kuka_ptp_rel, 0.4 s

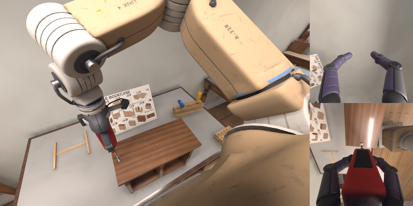R joints 122 4 -105 105 -68 27 24, 329 -67 463, 0 2 -100, -98 21 0, 34, tips 0 -24 145, 0 27 146. L joints 115 29 -85 130 -85 -61 -2, 511 133 722, 97 -24 -1, 1 2 100, 47, tips 0 32 146, 0 -31 146. Torso joints 729. Base. Head -40 44. Camera 79 -52 822, 55 -46 -70, -64 -77 0

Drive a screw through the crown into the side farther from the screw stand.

R: PTP_REL {A1 -0.85, A2 -0.04, A3 -0.38, A4 0.30, A5 0.32, A6 -1.04, A7 0.21}
R: GRIP(19.8)
L: GRIP(46.4)
